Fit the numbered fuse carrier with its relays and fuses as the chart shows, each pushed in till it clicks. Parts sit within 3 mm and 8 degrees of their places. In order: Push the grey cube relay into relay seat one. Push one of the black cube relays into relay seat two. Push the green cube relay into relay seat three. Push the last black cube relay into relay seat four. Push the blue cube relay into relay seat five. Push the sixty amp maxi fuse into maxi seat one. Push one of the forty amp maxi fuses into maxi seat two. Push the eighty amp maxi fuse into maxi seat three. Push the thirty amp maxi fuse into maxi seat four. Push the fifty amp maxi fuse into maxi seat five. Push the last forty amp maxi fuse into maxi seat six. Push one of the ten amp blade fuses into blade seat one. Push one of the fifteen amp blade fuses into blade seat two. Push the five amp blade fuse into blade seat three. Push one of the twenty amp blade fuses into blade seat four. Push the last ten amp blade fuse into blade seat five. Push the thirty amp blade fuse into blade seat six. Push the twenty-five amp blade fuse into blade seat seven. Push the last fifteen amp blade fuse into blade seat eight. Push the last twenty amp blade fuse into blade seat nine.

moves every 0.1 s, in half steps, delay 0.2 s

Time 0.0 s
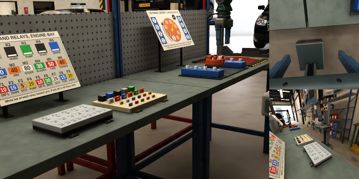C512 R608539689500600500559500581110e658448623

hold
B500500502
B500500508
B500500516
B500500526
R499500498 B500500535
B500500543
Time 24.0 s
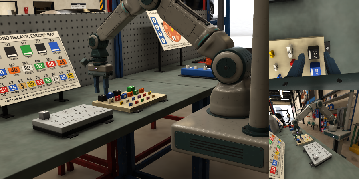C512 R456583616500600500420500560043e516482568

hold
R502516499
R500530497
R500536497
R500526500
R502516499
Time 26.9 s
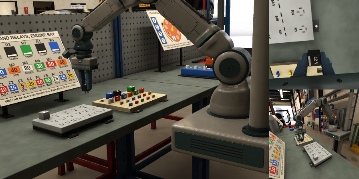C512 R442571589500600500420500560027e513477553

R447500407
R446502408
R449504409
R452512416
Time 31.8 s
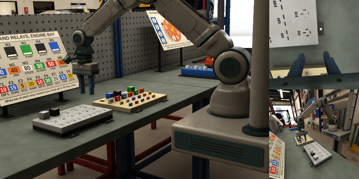C512 R446576591500600500419501559043e514476554

R566500601
R567500602
R565500603
R564500602
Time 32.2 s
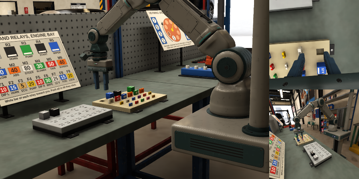C512 R458576612500600500419501559043e520476564

R566502601
R566500601e523522548
R564502602e522528549
R557508592e521532547
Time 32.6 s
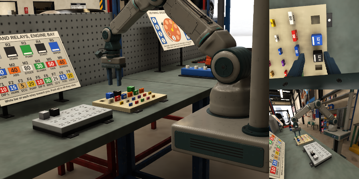C512 R471576633501600500419501559043e525479575

R550514580e519532546
R539520558e512528536
R526522541
R514522522
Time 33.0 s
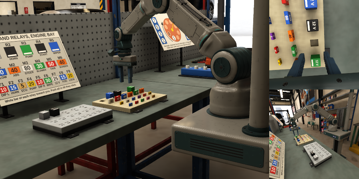C512 R483578651501600500419501559043e529485585

R504518509
R501510502
hold
hold
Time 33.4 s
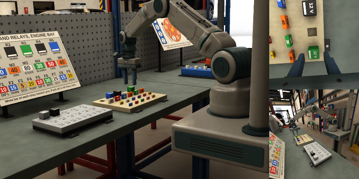C512 R487582657501600500419501559043e530489589

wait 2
R500516500
R503530500
R503534500
R500524500
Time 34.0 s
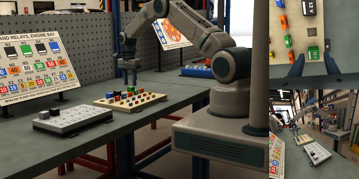C512 R487583657501600500419500559043e530490589

R499516498
hold
hold
hold
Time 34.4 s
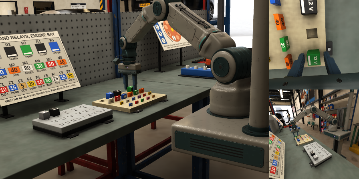C512 R487589657501600500420501559043e529492590

R500500500500500500481
hold
hold
hold
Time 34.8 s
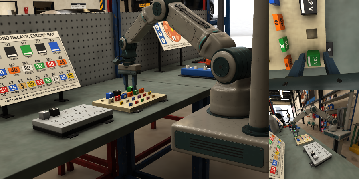C512 R487589657501600500420500559027e529492591

R502500499500500500495
hold
hold
hold
R498474501500500500490
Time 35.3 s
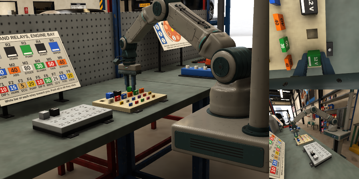C512 R487589657501600500420500559027e529492590

R498448501
R495428494
R490430480
R473442458
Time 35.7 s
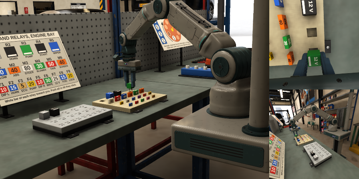C512 R487583657501600500420500559027e530490590

R458458434
R445476414
R442486406
R439494403
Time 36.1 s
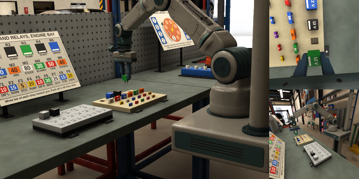C512 R481572647500600500420500559027e530482583

R439498403
R438500401e472482446
R438500401
R437500403
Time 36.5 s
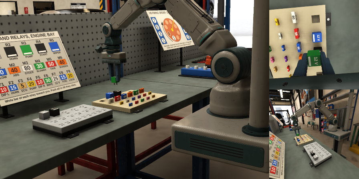C512 R469571628501600500419500559027e526476573

R438500404
R439500403
R438500401
R438500401
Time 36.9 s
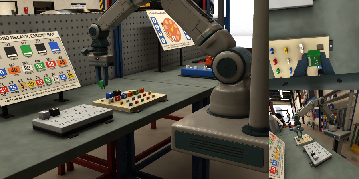C512 R457571608501600500419501559027e521474563

R438500404
R438500404
R439500403
R439502403
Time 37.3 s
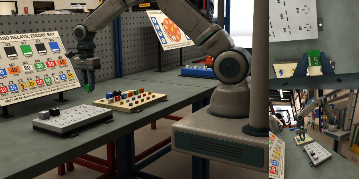C512 R444571588501600500420501559027e516474554

R441504405e465518451
R444512412e465522454
R452520423e468526464
R463528445
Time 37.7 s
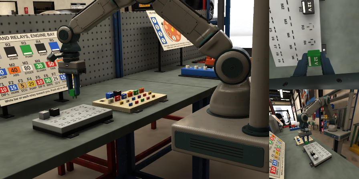C512 R433572569501600500419501559027e510477545

R477534462
R487534480
R496528491
R499516498
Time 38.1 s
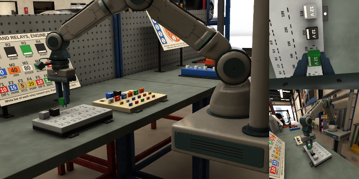C512 R426578558501600500420501559027e504482540

hold
hold
hold
R500502500
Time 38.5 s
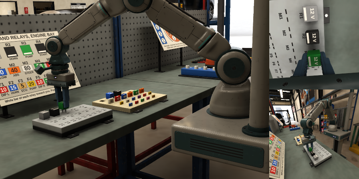C512 R426581557500600500419501559027e503484539

R500504500
R500510500
R500514500
R501518502
R502522499
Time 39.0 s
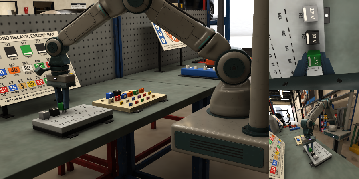C512 R426582557500600500419501559027e502484539

R502524499
R502528499
hold
hold
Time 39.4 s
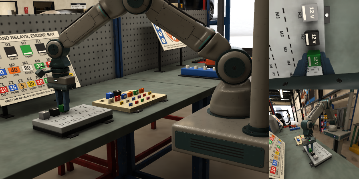C512 R426584558500600500420500559027e502485540

R500508500
R500500500
R500498500
hold
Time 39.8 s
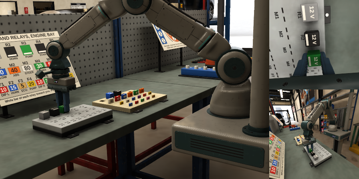C512 R426585558500600500420500559027e501485540

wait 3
R499496498
hold
hold
R499496498500500500516
hold
hold
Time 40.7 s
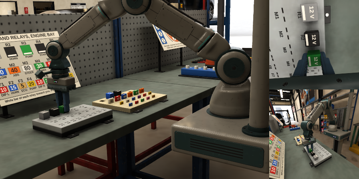C512 R426585558500600500420500559032e501485540

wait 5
R503502500
hold
hold
hold
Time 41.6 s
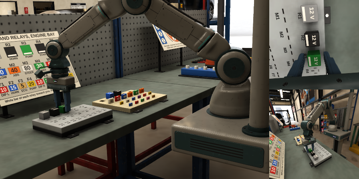C512 R425584557500600500420500559043e501485540

R500482500
R502466503
R512462519
R523472540
R539482568
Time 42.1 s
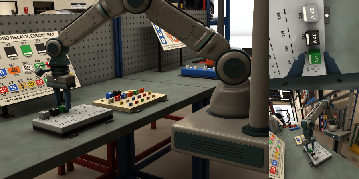C512 R426581557500600500420500559043e503484539

R553488587
R561494601
R563496603
R563498603
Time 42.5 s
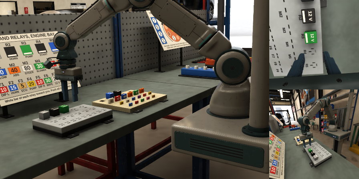C512 R431577567500600500420500559043e508479545

R563498603
R564500605e525496544
R561500604e524500542
R560500603e524502545
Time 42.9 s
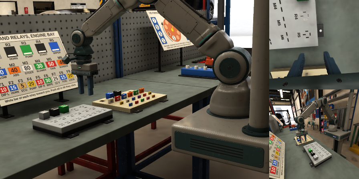C512 R445576590500600500420500559043e514477555

R561500604e525506549
R564502605
R561504601
R557506592
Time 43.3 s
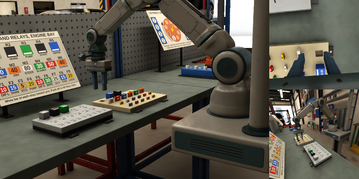C512 R457576611500600500419500559043e519477564

R549512581
R536520561
R523524540
R513522520
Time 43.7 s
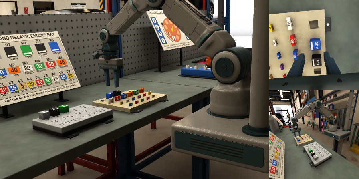C512 R468578630500600500420500559043e523480574

R506518508
R502510503
hold
hold
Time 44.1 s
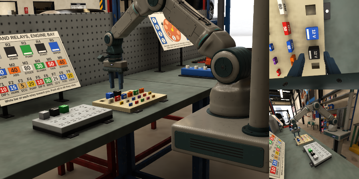C512 R471582636500600500420500559043e524483578

hold
R499514498
R499528498
R502534499
R500526500
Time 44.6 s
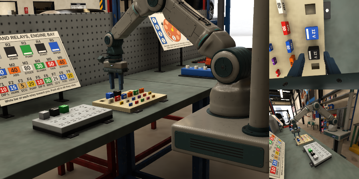C512 R471583636500600500420500559043e523484578

R500514500
R500508500
hold
hold
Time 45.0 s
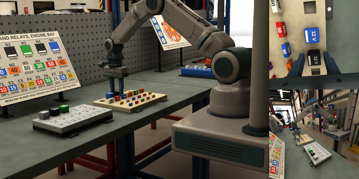C512 R471589636501600500420500559043e522486580

hold
R500500500500502500481
hold
hold
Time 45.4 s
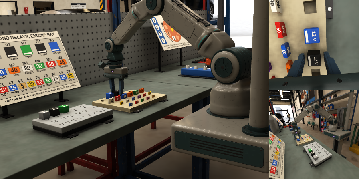C512 R471589636500600500420500559037e522486580

hold
R500500500500500500495
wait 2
R500474500500500500490
R499448498
R494428492
R488428481
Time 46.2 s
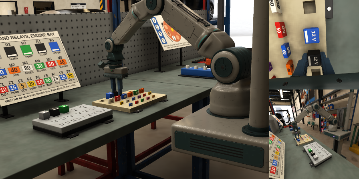C512 R471588636501600500420501560027e523486580

R476442458
R463458435
R451476415
R446488408e477482447
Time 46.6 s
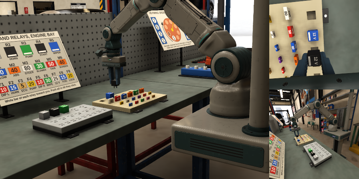C512 R469574633500600500420500560027e525479575

R445496404
R445498404
R445498404
R445500404
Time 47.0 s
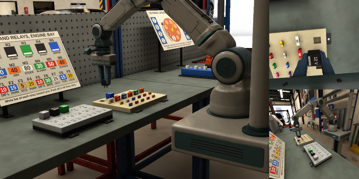C512 R459571614500600500420500560027e521475564

R444500402
R445500404
R445502404
R445506407
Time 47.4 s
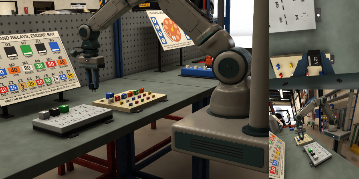C512 R448571595501600500420500560027e517474556

R449512413
R458520424
R468528444
R478534464
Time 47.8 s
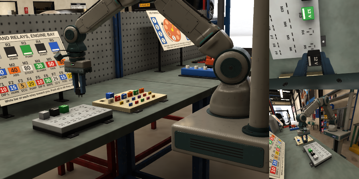C512 R438572576501600500420501560027e512476548

R488534481e483516488
R496528491
R499516496
R500506500
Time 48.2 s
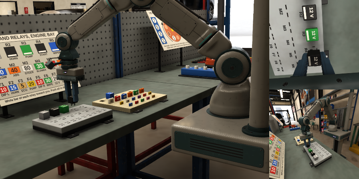C512 R433578567501600500420501560027e507479544

hold
hold
R501502502
R501504502
R501510502
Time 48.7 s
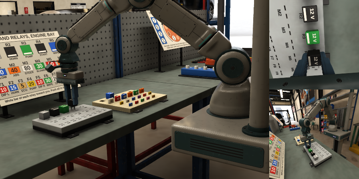C512 R432581567500600500420500560027e506480544

R501514502
R501518502
R500520500
R500526500
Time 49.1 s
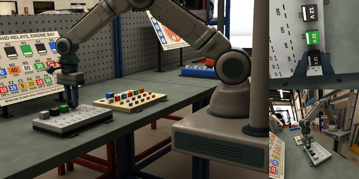C512 R433582567500600500420500560027e506481544

R500528500
R500528500
R500520500
R500508500
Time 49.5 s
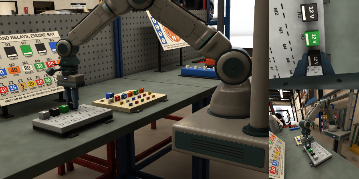C512 R433584567500600500420500560027e505482544

R500500500
R500498500
hold
hold
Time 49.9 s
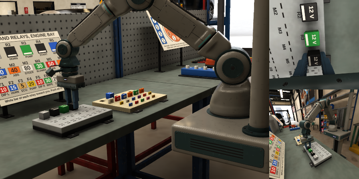C512 R433585567500600500420500560027e505482544

hold
R500498500500500500516
hold
hold
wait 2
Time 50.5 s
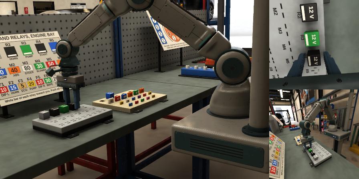C512 R432584567500600500420500560043e505482544

hold
R501482502
R502466503
R510462520
R522472539
R537482570
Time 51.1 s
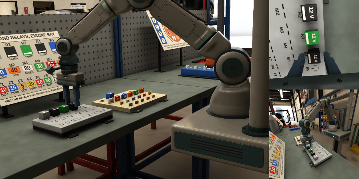C512 R433581567500600500420500560043e506480544

R549488588
R557492602
R558496607
R558498607
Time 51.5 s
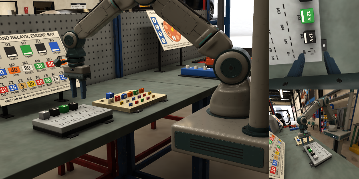C512 R439577579500600500420500560043e511477550

R558500607
R557502605e521506544
R555504603
R551508594
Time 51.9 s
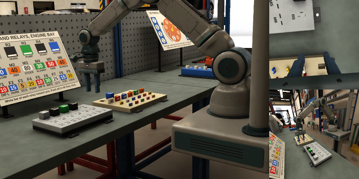C512 R450576601500600500420500560043e517477560

R546512581
R534518562
R523524540
R511522522
